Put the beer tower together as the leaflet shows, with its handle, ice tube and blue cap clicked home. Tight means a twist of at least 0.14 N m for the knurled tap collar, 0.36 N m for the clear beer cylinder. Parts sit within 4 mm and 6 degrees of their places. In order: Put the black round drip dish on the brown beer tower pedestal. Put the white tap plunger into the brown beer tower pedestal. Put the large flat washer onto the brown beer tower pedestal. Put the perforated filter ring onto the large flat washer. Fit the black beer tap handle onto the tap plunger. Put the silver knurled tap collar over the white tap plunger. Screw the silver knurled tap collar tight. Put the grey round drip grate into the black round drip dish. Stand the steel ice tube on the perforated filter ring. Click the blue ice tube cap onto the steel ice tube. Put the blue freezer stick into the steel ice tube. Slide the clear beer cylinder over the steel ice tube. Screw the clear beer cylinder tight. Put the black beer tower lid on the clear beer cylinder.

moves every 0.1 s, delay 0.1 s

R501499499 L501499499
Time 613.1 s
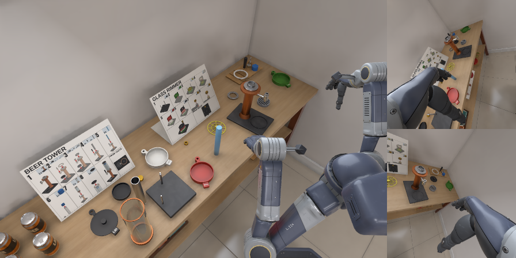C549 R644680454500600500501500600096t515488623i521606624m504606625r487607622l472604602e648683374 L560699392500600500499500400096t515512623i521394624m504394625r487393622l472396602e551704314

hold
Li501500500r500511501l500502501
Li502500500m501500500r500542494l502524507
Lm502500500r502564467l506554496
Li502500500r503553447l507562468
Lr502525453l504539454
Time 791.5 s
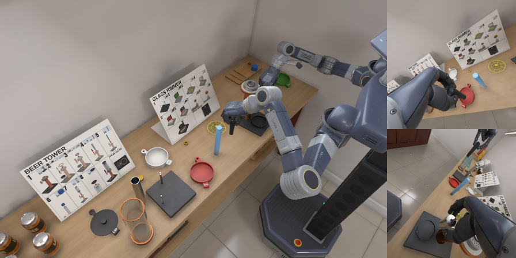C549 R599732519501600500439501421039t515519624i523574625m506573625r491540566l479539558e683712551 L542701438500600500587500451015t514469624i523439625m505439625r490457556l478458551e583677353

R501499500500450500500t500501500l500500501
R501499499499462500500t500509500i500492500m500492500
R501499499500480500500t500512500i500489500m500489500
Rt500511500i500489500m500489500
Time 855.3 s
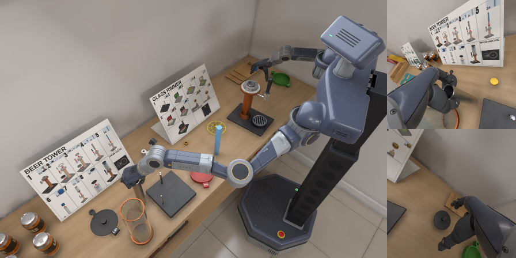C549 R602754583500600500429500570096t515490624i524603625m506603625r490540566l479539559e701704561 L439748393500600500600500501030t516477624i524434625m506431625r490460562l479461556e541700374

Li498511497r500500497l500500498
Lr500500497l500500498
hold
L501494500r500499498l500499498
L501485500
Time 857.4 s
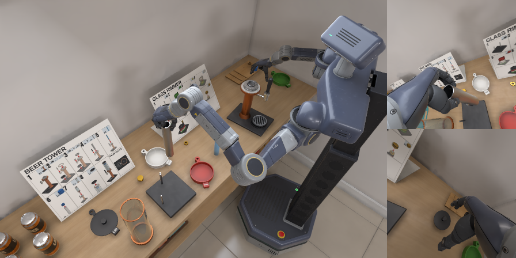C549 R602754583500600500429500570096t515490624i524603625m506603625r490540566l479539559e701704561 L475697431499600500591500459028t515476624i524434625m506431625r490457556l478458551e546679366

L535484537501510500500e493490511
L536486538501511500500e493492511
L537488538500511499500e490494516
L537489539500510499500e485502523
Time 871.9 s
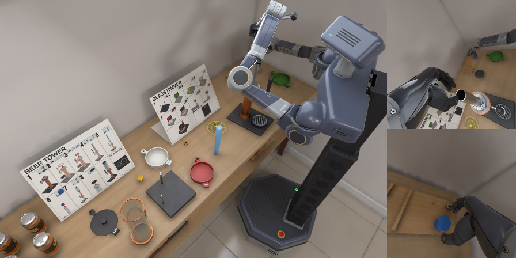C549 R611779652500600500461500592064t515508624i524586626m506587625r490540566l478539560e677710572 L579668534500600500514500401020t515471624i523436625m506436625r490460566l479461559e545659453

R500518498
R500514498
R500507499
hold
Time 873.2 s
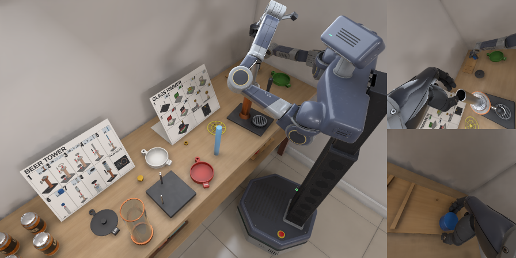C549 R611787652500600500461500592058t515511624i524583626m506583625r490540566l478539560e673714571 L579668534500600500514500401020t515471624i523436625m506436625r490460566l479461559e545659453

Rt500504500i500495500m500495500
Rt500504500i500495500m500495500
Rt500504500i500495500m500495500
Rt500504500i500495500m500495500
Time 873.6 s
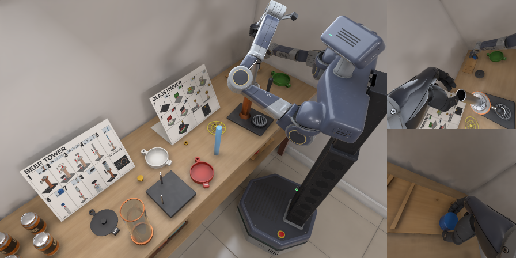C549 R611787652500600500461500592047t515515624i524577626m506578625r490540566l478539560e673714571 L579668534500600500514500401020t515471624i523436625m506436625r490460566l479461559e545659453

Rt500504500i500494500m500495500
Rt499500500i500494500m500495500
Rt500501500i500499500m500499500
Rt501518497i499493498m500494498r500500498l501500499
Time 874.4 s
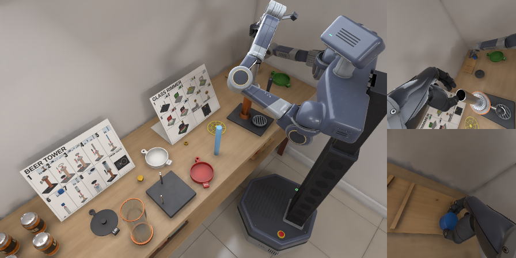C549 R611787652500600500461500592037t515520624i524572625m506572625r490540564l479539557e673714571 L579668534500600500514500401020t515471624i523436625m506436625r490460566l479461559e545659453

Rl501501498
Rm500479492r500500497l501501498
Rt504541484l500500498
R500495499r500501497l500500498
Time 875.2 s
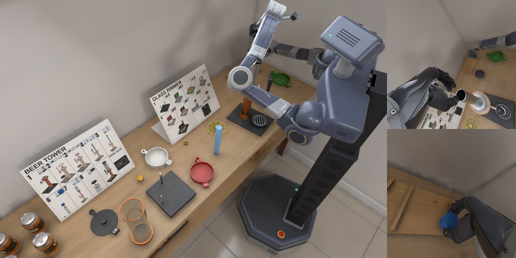C549 R611782652500600500461500592036t515521624i524572625m505572625r490541558l478541552e675712572 L579668534500600500514500401020t515471624i523436625m506436625r490460566l479461559e545659453

R500484499r500501499l500501499
R500490499
hold
R500498498t503541484r499502499
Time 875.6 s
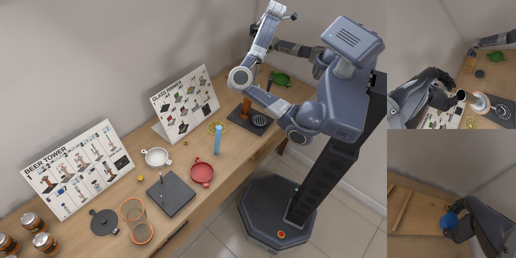C549 R611777652500600500461500592036t515521624i524572625m505572625r490542556l478542551e676710572 L579668534500600500514500401020t515471624i523436625m506436625r490460566l479461559e545659453

hold
hold
R501497499 L500498498
R501492499e498491501 L500492498e501493501
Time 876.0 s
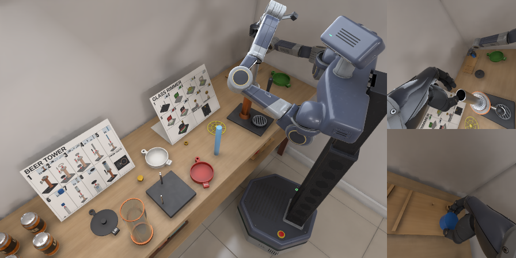C549 R611777652500600500461500592036t515521624i524572625m505572625r489543556l478542551e677710572 L579668534500600500514500401020t515471624i523436625m506436625r490460566l479461559e545659453

R500484498e498484501 L501485498e501485501
R500477498e498480501 L501479498e501480502
R501473498e499478501 L501474498e502478503
R501475499e498478501 L501475498e502478502
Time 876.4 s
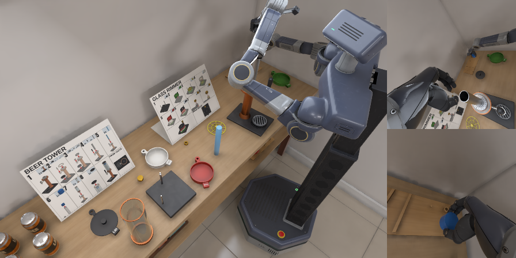C549 R611769652500600500461500592036t515521624i524572625m505572625r489543556l478542551e677704573 L579661534500600500514500401020t515471624i523436625m506436625r490460566l479461559e546653453

R500479499e497481501 L501480498e501480501
R500481498e497482500 L500481498e500482501
R500479498e498480500 L500479498e500480501
R500478498e498479500 L500479498e500479501
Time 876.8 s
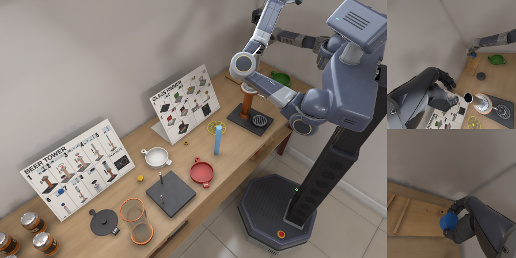C549 R611760652500600500461500592036t515521624i524572625m505572625r489543556l478542551e677694573 L579651534500600500514500401020t515471624i523436625m506436625r490460566l479461559e546644453

R501477498e498479501 L501478498e501478501
R501478498e498480501 L501479498e501480501
R501481499e497481501 L501482498e500482501
R500486499e495484500 L500487498e498485500
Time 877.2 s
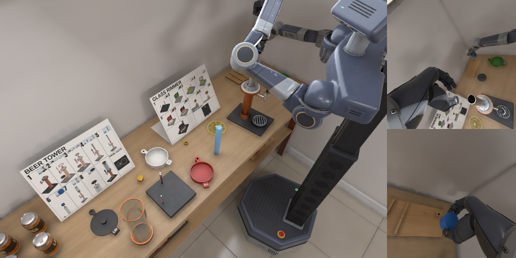C549 R611750652500600500461500592036t515521624i524572625m505572625r489543556l478542551e677685573 L579642534500600500514500401020t515471624i523436625m506436625r490460566l479461559e546634453

Re496491500 L500493498
hold
L500500498
hold
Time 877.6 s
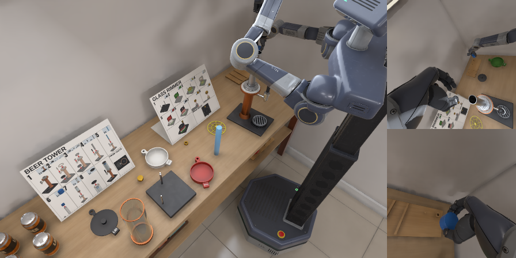C549 R611749652500600500460500592036t515521624i524572625m505572625r489543556l478542551e676681573 L579640534500600500514500401020t515471624i523436625m506436625r490460566l479461559e545630453

Ri496476493m501479492
R501497498 L501499497t500503500i500496500m500497500
L497505493500501501500t500512500i500488500m500488500
L493514487500502500500t500515500i500485500m500486500
L488523480500503500500
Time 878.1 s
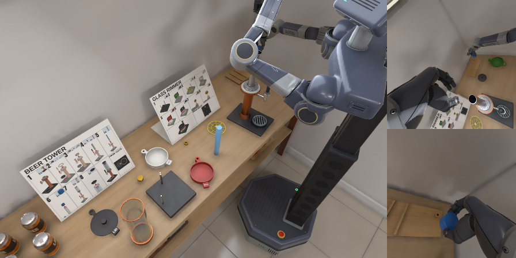C549 R611748652499600500461500592037t515520624i523572626m507572625r489543556l478542551e677680573 L579641533500600500513500401027t515474624i524432625m506432625r490460566l479461559e545631452

L483530475500503500500
L481535471500504500500m500498500
L480537468500505500500e480532466
L480537468500505500500e483534463
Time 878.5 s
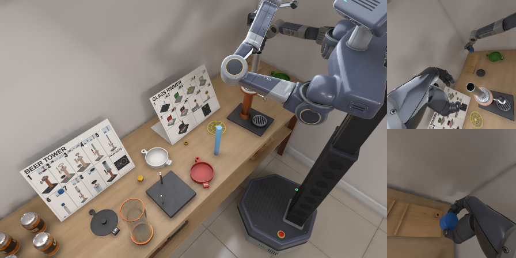C549 R611748652500600500460500592037t515520624i523572626m507572625r489543556l478542551e677680573 L572654524500600500508500400050t515486624i524421625m506421625r490460566l479461559e536643442

L480537468500505500500e487535462
L480536468499505500500e491536461
L479536467499505500500e496535461
L479537467500505500500e500537458
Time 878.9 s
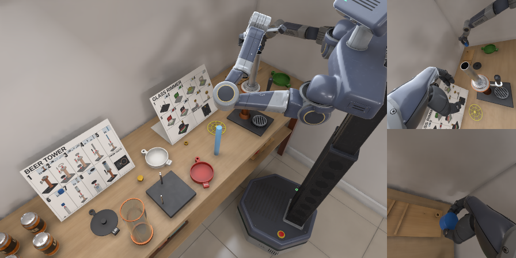C549 R611748652500600500461500592037t515520624i523572626m507572625r489543556l478542551e677680573 L563670510500600500500500400051t515486624i524420625m506421625r490460566l479461559e530658424

L479537467500505500500
L479537468500505500500
L480537469499505500500
L480538469499505500500
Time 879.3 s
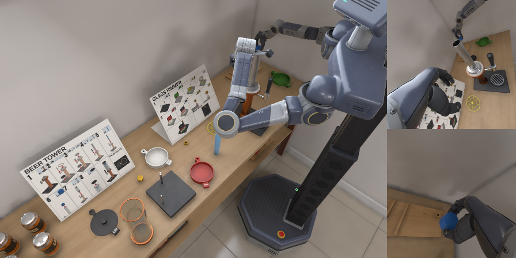C549 R611748652500600500460500592037t515520624i523572626m507572625r489543556l478542551e677681573 L553687496500600501493501400051t515486624i524420625m506421625r490460566l479461559e532675406

L480538469500505500500e521530464
L480538468500505500500e523527466
Rt505541484 L479537468500505500500e525525470
L479537468500505500500
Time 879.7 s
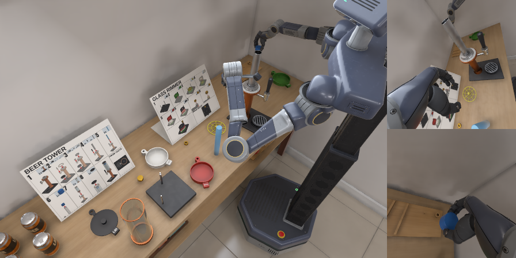C549 R611748652499600500460500592037t515520624i523572626m507572625r489543556l478542551e677681573 L544704483500600500485500401051t515486624i524420625m506421625r490460566l479461559e541689389

L480536468499505501500
L482534471499505501500
L484530476500504500500
L489524483500503500500
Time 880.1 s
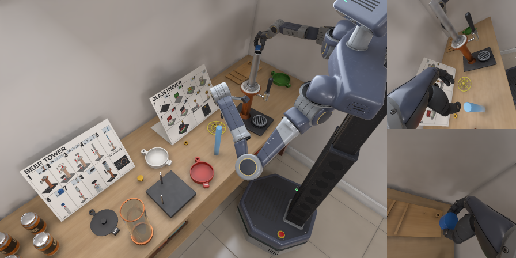C549 R611748652500600500460500592037t515520624i523572626m507572625r489543556l478542551e676680573 L535720470500600500478500403051t515486624i524420625m506421625r490460566l479461559e553699379

L494517490
L498508495
L500502498
hold
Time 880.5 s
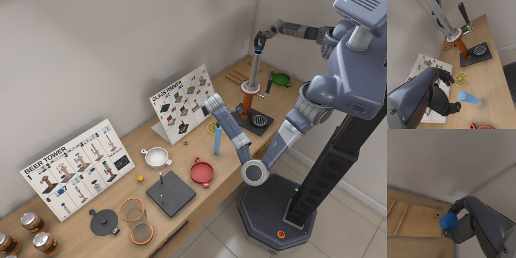C549 R611748652500600500461500592037t515520624i523572626m507572625r489543556l478542551e676680573 L532728465500600500475500403051t515486624i524420625m506421625r490460566l479461559e557702377

hold
hold
L500508498e501500498
L501516497
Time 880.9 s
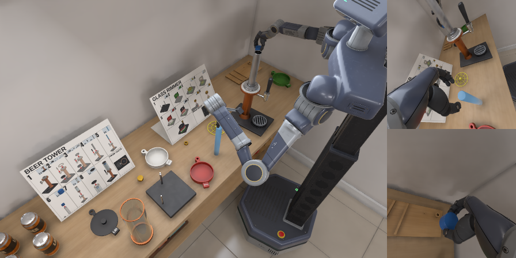C549 R611748652500600500461500592037t515520624i523572626m507572625r489543556l478542551e676680573 L532729465499600500475500403051t515486624i524420625m506421625r490460566l479461559e557702377

L501521497500501500500
L501521497
L501518498
L501514499
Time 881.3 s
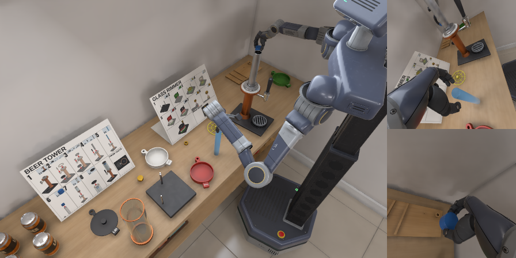C549 R611748652500600500461500592037t515520624i523572626m507572625r489543556l478542551e676680573 L532738464500600500474500403051t515486624i524420625m506421625r490460566l479461559e561705377

L501507499
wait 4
L501500499
hold
L501500500
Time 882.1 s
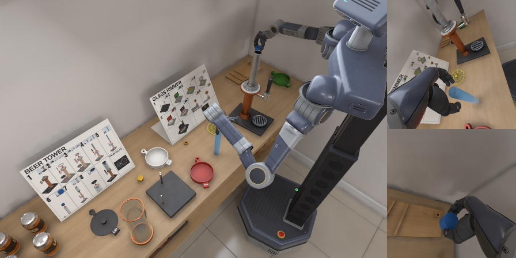C549 R611748652500600500461500592037t515520624i523572626m507572625r489543556l478542551e676680573 L532741465500600500474500403051t515486624i524420625m506421625r490460566l479461559e562707377

hold
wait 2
Lt500494500i500505500m500505500
hold
Li500505500m500505500
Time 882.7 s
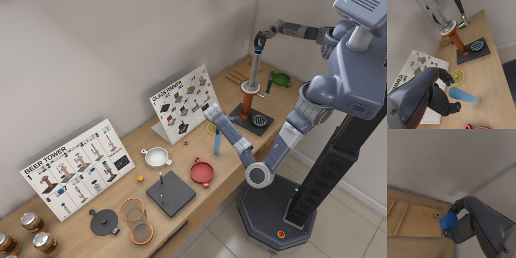C549 R611748652500600500461500592037t515520624i523572626m507572625r489543556l478542551e676680573 L532741465500600500474500403049t515485624i524421625m506421625r490460566l479461559e562707377

Lt500496500i500505500m500505500
Lt500496500i500505500m500505500
Li500505500m500505500
Lt500496500i500505500m500505500
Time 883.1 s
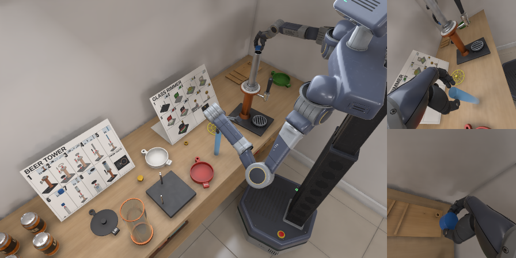C549 R611748652500600500461500592037t515520624i523572626m507572625r489543556l478542551e676680573 L532741465500600500474500403036t515479624i524428625m506428625r490460566l479461559e562707377

Lt500496500i500505500m500505500
Lt500496500i500505500m500505500
Lt500496500i500505500m500505500
Lt500501500i500501500m500506500
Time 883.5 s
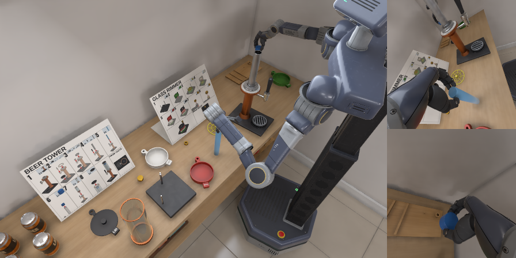C549 R611748652500600500461500592037t515520624i523572626m507572625r489543556l478542551e676680573 L532741465500600500474500403026t515475624i524434625m506434626r490460566l479461559e562707377

Lt500494499i500502499m500503499
Lt501486496i499505498m500504497r500500497l500500498
Ll501500497
Lt501487497r500500497
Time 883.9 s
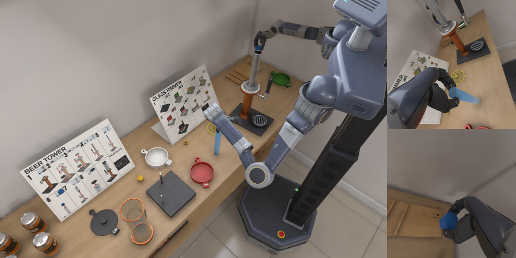C549 R611748652500600500461500592037t515520624i523572626m507572625r489543556l478542551e676680573 L532741465500600500474500403024t515474624i524435625m506436625r490460564l479461558e562707377

Li499507499m500507498r500500497l501499497
Lr500500497
Li499508498l500500498
Lt501487497i499507498r500500497l500500498
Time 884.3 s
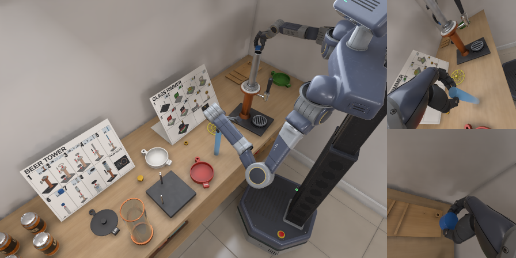C549 R611748652500600500461500592037t515520624i523572626m507572625r489543556l478542551e676680573 L532741465500600500474500403023t515474624i524436626m507436625r490460561l479460555e562707377

R500497499 L500498499t501486497l500500498
R500492499e498493500 L500493498r500499497l500499498e499492500
R500484499e498485500 L501485498t501485496l500499498e499483500
R501478498e499480500 L501478499i499507498m499507497e499478500
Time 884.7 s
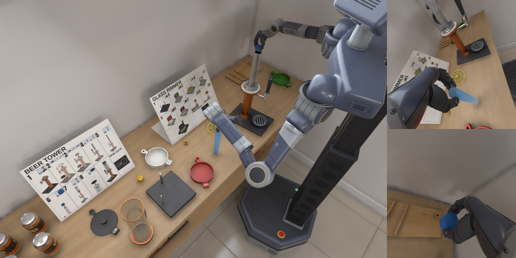C549 R611746652500600500461500592037t515520624i523572626m507572625r489543556l478542551e676679573 L532739465500600500474500403023t515474624i524436625m507436625r490460558l479460552e562706377

R501473498e500478500 L501473499t501484496i499508498r499499499l500499499e497477501
R501474499e499478501 L501474499t501483495i499509497m499508496e497478501
R501478499e498479501 L501478499m500508497r499499499e498479500
R500479498e499480501 L501479499r500498499e499479500
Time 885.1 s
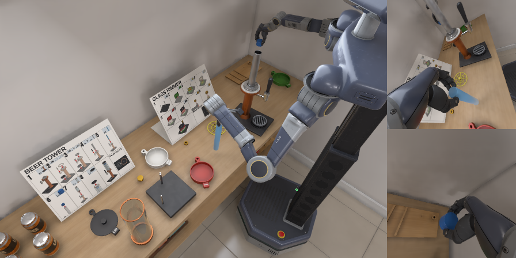C549 R611735652499600500461500592037t515520624i523572626m507572625r489543556l478542551e677670573 L532728465499600500474500403022t515474624i524436625m506437625r490459557l478458551e562696377

R500479498e498480500 L500480499e500480501
R501479499e498479500 L500479498e500479501
R501478499e498479501 L501478498e499478500
R501479498e498480501 L501479498e499479500
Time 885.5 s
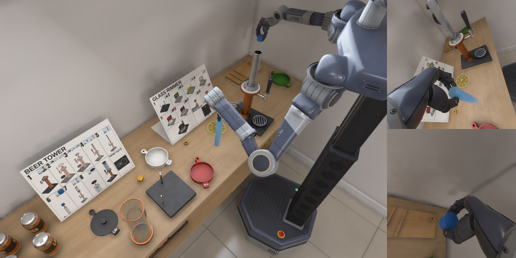C549 R611726652500600500461500592037t515520624i523572626m507572625r489543556l478542551e677661573 L532719465500600500474500403022t515473624i524436625m506436625r490457556l478458551e562687377

R501483498e497482500 L501484499e501481501
R501491499e497488500 L501491499e501488501
R500497499
hold
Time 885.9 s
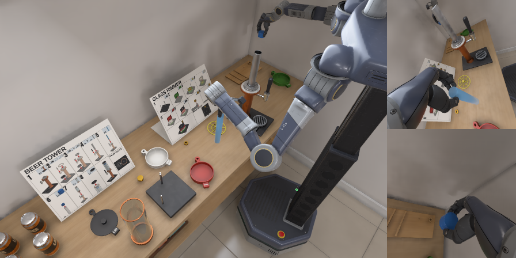C549 R611721652500600500460500592037t515520624i523572626m507572625r489543556l478542551e676653573 L532713465500600500474500403022t515473624i524436625m506436625r490457556l478458551e562679377

hold
hold
L501497499
L504491503
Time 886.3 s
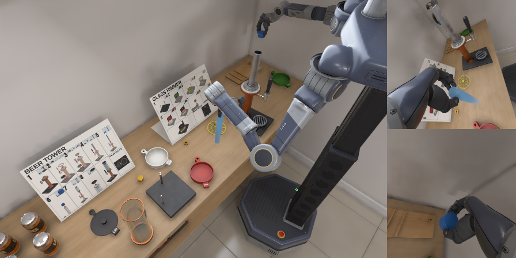C549 R611721652500600500461500592037t515520624i523572626m507572625r489543556l478542551e676653573 L532713465500600500474500403022t515473624i524436625m506436625r490457556l478458551e562679377

L507483509500499500500
L510474515
L513466520500499500500
L516461524501499500500
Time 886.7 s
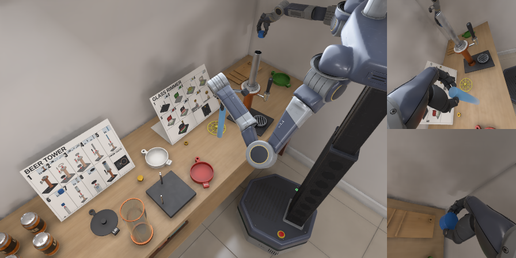C549 R611721652500600500461500592037t515520624i523572626m507572625r489543556l478542551e676653573 L535705470500600500475499403022t515473624i524436625m506436625r490457556l478458551e558678379

L517458525501498499500e472480518
L517457525e470476521
L517457525500498500500e472475525
L517458525e474474528
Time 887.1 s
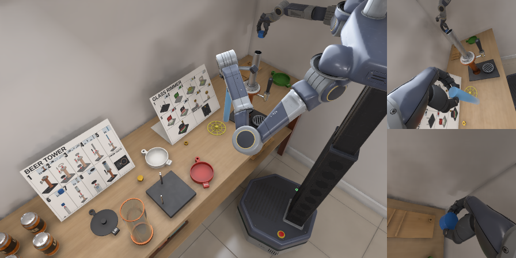C549 R611721652500600500461500592037t515520624i523572626m507572625r489543556l478542551e676653573 L542687482500600500477500403022t515473624i524436625m506436625r490457556l478458551e547669387

L516458525500499500500e475472530
L515457525501498500500t502483495e478471532
L515456525501498500500e481468533
L515456524e484466534
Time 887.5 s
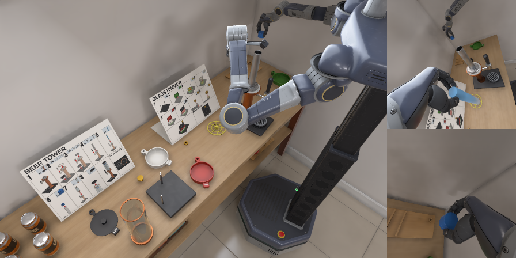C549 R611721652500600500461500592037t515520624i523572626m507572625r489543556l478542551e676653573 L549668494500600500480500402022t515473624i524436625m506436625r490457556l478458551e536657400

L515457523500499500500e488466536
L515457523500498500500e491465534
L516456524501498500500
L516456524501498500500
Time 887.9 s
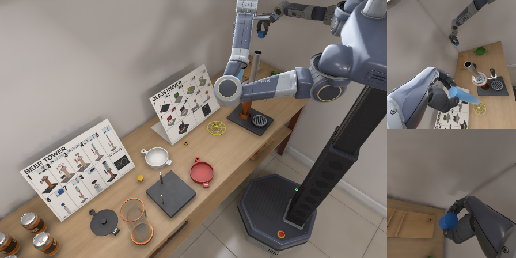C549 R611721652500600500461500592037t515520624i523572626m507572625r489543556l478542551e677653573 L555649505500600500482500402022t515473624i524436625m506436625r490457556l478458551e530641416

L516458525
L518460526500499500500
L520461527500498500500e511465536
L522464530501498500500e514466533
